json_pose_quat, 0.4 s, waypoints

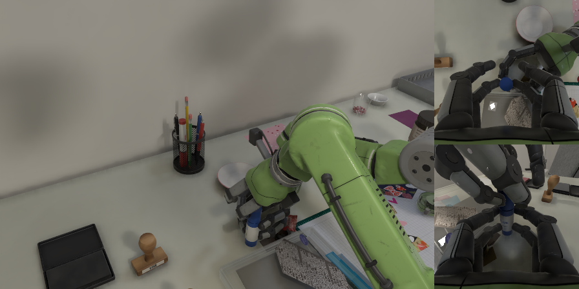R 462 -185 42, 21 95 -24, 98 -21 1, 19, tips 19 -17 146, 18 18 146, -18 16 146, -18 -16 146. L 474 -187 100, 36 -36 -86, -71 -71 0, 37, tips 18 27 147, 18 -27 147, -18 -18 144, -18 17 145. Camera 422 312 566, 20 -80 -56, -96 -26 3
{"right": {"position": [0.462, -0.185, 0.042], "rotation": [0.384, -0.612, -0.495, -0.482], "gripper": 0.019, "thumb": [0.019, -0.017, 0.146], "index": [0.018, 0.018, 0.146], "middle": [-0.018, 0.016, 0.146], "ring": [-0.018, -0.016, 0.146]}, "left": {"position": [0.474, -0.187, 0.100], "rotation": [0.100, 0.892, -0.369, 0.241], "gripper": 0.037, "thumb": [0.018, 0.027, 0.147], "index": [0.018, -0.027, 0.147], "middle": [-0.018, -0.018, 0.144], "ring": [-0.018, 0.017, 0.145]}}

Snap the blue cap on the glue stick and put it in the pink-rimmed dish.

{"right": {"rotation": [0.385, -0.612, -0.495, -0.482], "gripper": 0.004, "thumb": [0.019, 0.001, 0.139], "index": [0.018, -0.009, 0.134], "middle": [-0.018, -0.010, 0.133], "ring": [-0.018, 0.008, 0.134]}, "left": {"position": [0.475, -0.187, 0.093], "thumb": [0.018, 0.026, 0.147], "middle": [-0.018, -0.004, 0.139], "ring": [-0.018, 0.003, 0.139]}}
